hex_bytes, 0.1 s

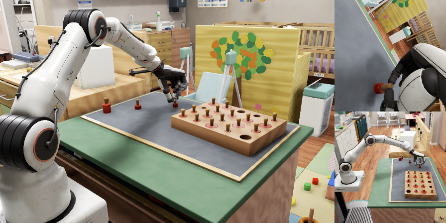R 34 441 1316, 34 93 -10, 48 -8 87, 1, tips 24 48 154, 26 80 156, 9 62 99, -14 57 89, -30 57 80. Base. Camera 494, -1 35 94, 100 3 0

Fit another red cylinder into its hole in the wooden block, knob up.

7FF7F97EF800800800FFF8008008008008008008018017EA80180D7F2800800800800800800
